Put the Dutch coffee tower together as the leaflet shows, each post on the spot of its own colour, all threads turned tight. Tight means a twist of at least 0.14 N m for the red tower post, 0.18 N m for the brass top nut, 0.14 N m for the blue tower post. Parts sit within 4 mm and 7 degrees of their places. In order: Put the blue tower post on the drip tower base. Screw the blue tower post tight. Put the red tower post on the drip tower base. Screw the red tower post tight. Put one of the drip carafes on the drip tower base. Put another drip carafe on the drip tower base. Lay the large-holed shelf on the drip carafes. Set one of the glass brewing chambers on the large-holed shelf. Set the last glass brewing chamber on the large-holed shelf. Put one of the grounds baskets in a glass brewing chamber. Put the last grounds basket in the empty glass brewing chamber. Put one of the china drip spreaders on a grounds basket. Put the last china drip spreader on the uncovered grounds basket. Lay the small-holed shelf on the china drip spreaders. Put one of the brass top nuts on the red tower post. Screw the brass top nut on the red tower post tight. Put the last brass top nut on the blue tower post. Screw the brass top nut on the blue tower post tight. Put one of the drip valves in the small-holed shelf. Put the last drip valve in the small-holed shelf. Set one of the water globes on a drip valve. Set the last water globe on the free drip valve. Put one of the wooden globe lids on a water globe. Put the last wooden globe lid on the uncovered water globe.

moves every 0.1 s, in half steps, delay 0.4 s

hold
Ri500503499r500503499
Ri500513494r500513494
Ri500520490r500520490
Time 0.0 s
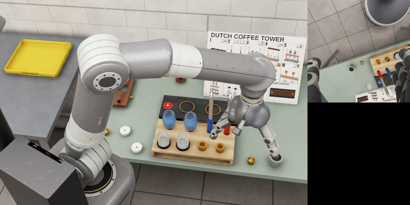C548 R554755442500600500416500555152t500408676i530590678m500590678r470590678e465650417

Ri500528482r500528482
Ri500522485r500522485
Ri500515489r500515489
Ri500508494r500508494
hold
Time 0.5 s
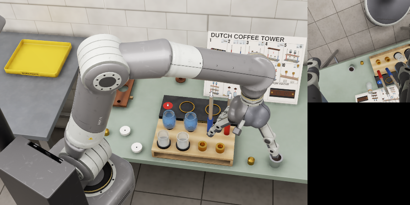C548 R554755442500600500416500555152t500408676i530605672m500590678r470605672e465650417

Rt500501500m500499500
R498496506t500509500m500491500
R497488516500502500500t500512500m500488500
R492492540500508500500t500511500m500489500
R485506571500514500500t500509499m500490499
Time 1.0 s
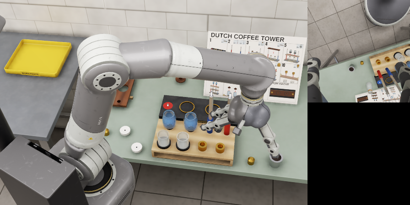C548 R554755442500600500416500555152t500407676i530624658m500590678r470624658e465650417

R479518597500518500500t500508499m500489499
R478524614500520500500t500507500m500489500
R476528620500520500500t500507500m500488500
R476528620500520500500t500507500m500488500
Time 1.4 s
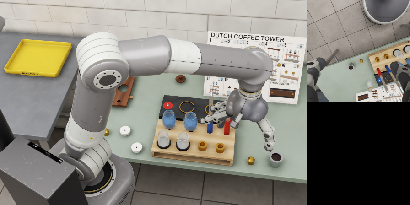C548 R552754449500600500419500559135t500419676i530624658m500577679r470624658e465650418

R476528620503522500500t500508500m500488500
R476528623503522500500t500508500m500488500
R476530623501522498500t500508500m500488500
R476530620500520500500t500509500m500488500
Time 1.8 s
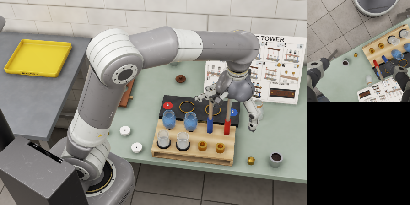C548 R547760474500600499429500570113t500427676i530624658m500564678r470624658e471652423

R475530617503520500500t500509500m500488500
R478530614503520500500t500510500m500488500e544536557
R482530594501516498500t500510500m500488500e536534551
R488532565501510498500t500510500m500495500
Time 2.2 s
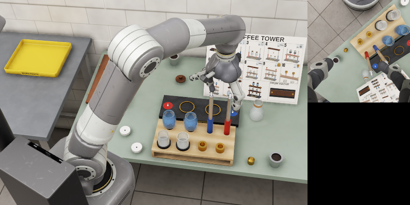C548 R542766501500600499442501581091t500435676i530624658m500550678r470624658e481657432

R492534532503506500500t500511500m500495500
R498536509t500511500m500496500
R501528498t500512500
R501512498t500512500m500498500
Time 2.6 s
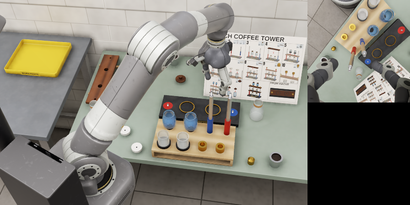C548 R538773524500600499453501588067t500446676i530624658m500536678r470624658e491664445

Rt500503499m500494499
Rt500511497i500498502m500482495r500498502
Rt500503499i500501499m500498499r500501499
R501512498t500509498i500499501m500493498r500499501
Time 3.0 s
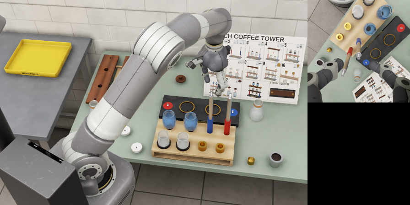C548 R537780526500600500455500589051t500458676i530624658m500532678r470624658e494668448

R501532498t500503501i500502498m500501503r500502498
R500566500t500503501m500500502
R500598500t500502501m500499502
R501614498t500503501m500496501
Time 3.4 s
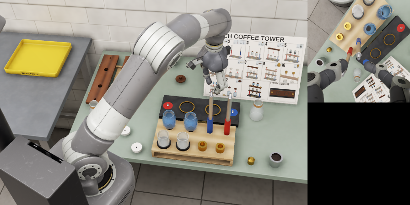C548 R537780526500600500455500589033t500466675i530623659m500522676r470623659e494668448

R500616500t500504500
R498600499t500504500m500495500
R498570499t500505500m500494500e526534516
R500538500t500505500m500494499e515520507
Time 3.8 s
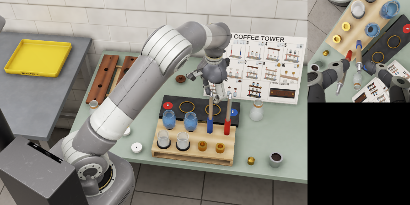C548 R537797526499600500455500589030t500469676i530622659m500522678r470622659e499673451

Rt500505500m500494499e504508501
Rt500505500m500499499
Rt500505500
Rt500505500
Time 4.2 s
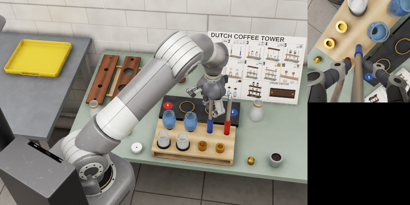C548 R537816526499600500455500589019t500474676i530622659m500517679r470622659e506682457

Rt500501500m500497499
Rt500509497i500500499m500484494r500500499
Rt500516493i500496503m500472487r500496503
Rt500521490i500493506m500466482r500493506
R500492497i500493505m500468482r500493505
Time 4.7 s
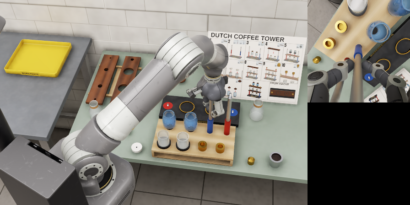C548 R537816526500600500455500589013t500479676i530622659m500516678r470622659e507683457

R500474497t500521490i500495504m500467482r500495504
R501446498i500495503r500495503
R500424500i500494504r500494504
R496420507498494499500
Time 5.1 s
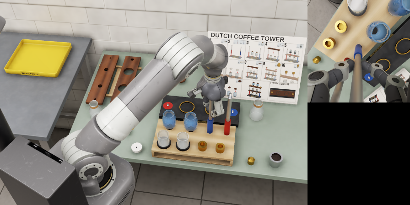C548 R537816526500600500455500589009t500480675i530614666m500513677r470614666e507683457

R490430518497482500500i500494503r500494503
R489444532499464502500
R494454545500446500500
R512470549500434500500i500495503m500468483r500495503
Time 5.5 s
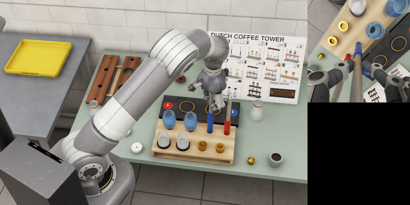C548 R537804526500600501454499589009t500480675i530608670m500513677r470608670e503678454

R531488544500428500500i500494503r500494503
R549506538500420500500e554562511
R560516534500414500500e575588497
R568520531500416500500i500497501r500497501e570594501
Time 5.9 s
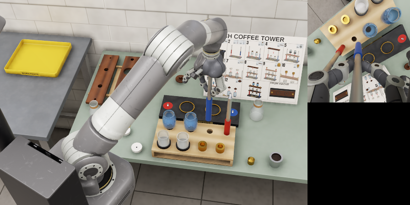C548 R536792534500600500428500570009t500480675i530603673m500513677r470603673e500675454

R565520528501420498500e543574517
R552524525501432498500e521554525
R536526519501452498500
R522532511501470498500
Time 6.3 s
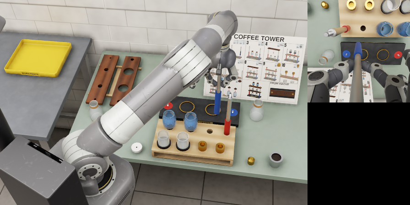C548 R547794542499600500401499514009t500480675i530597676m500513677r470597676e511689456

R509534505
R502530501
R498514499
hold
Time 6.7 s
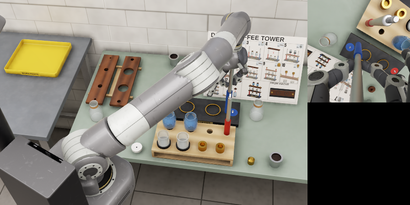C548 R558800547499600500405499470009t500480675i530595676m500513677r470595676e518703461

hold
R500498500
R503500505
R510500516
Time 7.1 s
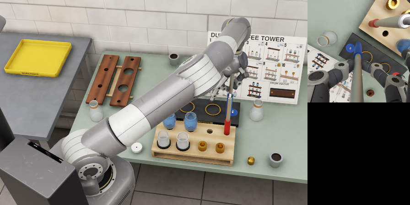C548 R558805547500600500406500467009t500480675i530595676m500513677r470595676e519706462

R518500528
R525502539
R525504539
R517508527
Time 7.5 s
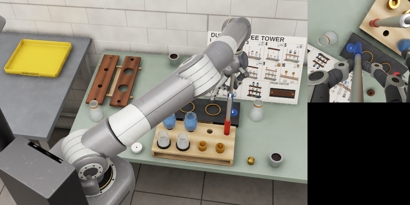C548 R559805548500600500405500467009t500480675i530595676m500513677r470595676e519706462

R508508512
hold
hold
R500498500
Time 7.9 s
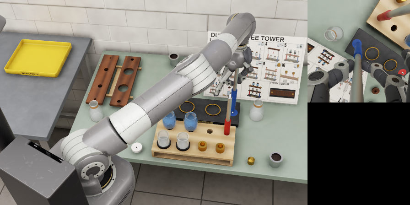C548 R564806556499600500405499467009t500480675i530595676m500513677r470595676e517713471

hold
R500502500
R500508500
R500514500
R500516500
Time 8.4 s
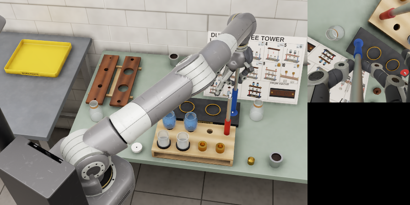C548 R565807557500600500405500467009t500480675i530595676m500513677r470595676e517716473

R498512499
hold
hold
hold
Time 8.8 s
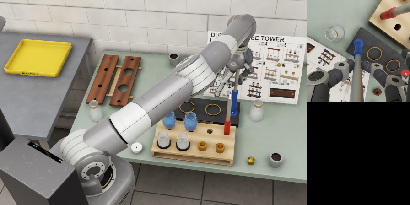C548 R565809557500600500405500467009t500480675i530595676m500513677r470595676e517717473

hold
R503500500500510500500
R503500500500528500500
R503500500500560500500e488488511
R503500500500588500500e475474526
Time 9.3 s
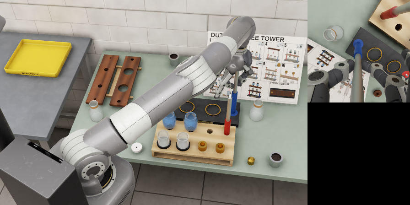C548 R564811557500600500405500467009t500481675i530595676m500513678r470595676e517717473

R504498498500600500500
R504498498500602500500
R504498498500600500500
R504498498500600500500
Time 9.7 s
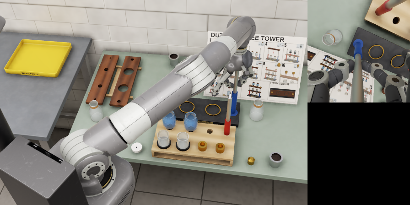C548 R564811557500600500400500491009t500481675i530595676m500513678r470595676e516716475

R503498497500600500500
R503498497500600500500
R501498498500598500500
R500498497500598500500
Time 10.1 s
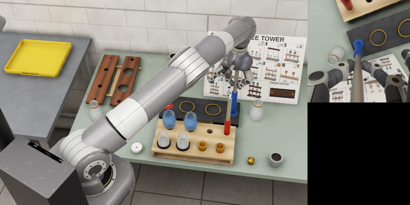C548 R565811557500600500422500562009t500481675i530595676m500513678r470595676e513713478

R500498497500600500500
R498498499500600500500
R498498499500600500500e494496508
R498496499500598500500
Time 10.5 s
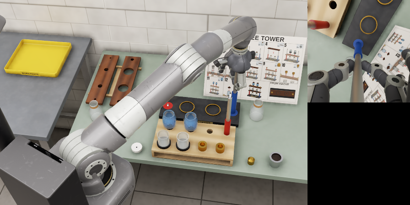C548 R565811557500600500486500599009t500481675i530595676m500513678r470595676e511712480

R498496499500598500500
R499496502500598500500
R499496502500598500500
R497496503500600500500
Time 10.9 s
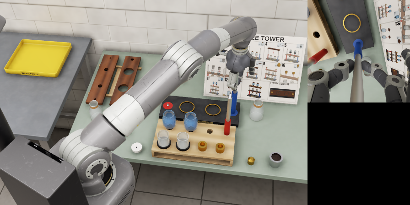C548 R565811557500600500559500581009t500481675i530595676m500513678r470595676e509710482

R497496503500602500500e491498511
R497496503500604500500
R499496504500604500500
R499496504500604500500
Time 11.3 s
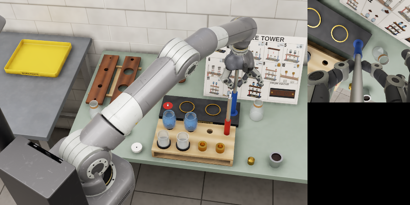C548 R565811556500600500598500519009t500481675i530595676m500513678r470595676e506709484

R501496506500602500500
R501496506500602500500
R501496506500586500500
R503496505500546500500
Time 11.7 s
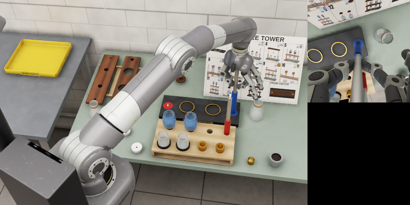C548 R565811556500600500582500443009t500481675i530595676m500513678r470595676e503708487

hold
hold
R500500500500500500500
hold
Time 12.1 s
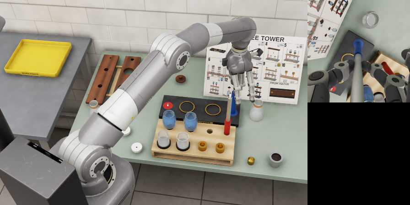C548 R565811556500600500521500402009t500481675i530595676m500513678r470595676e500708490

hold
hold
R500498500500500500500
hold
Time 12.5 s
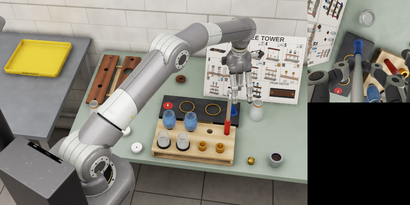C548 R565811556500600500515500401009t500481675i530595676m500513678r470595676e500708490

hold
hold
hold
R503498503500496500500t500512495m500481491
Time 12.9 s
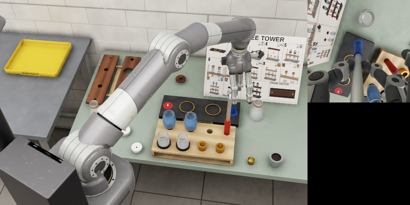C548 R565811556500600500514500401009t500481675i530595676m500513678r470595676e500708490

R503496505500492500500t500501500m500498500
R503496505500480500500t500499500m500501500
R505498504500464500500t500497500m500502500
R502500501500436500500t500495500m500501499
R500500500500408500500t500494500i500507497m500505499r500507497
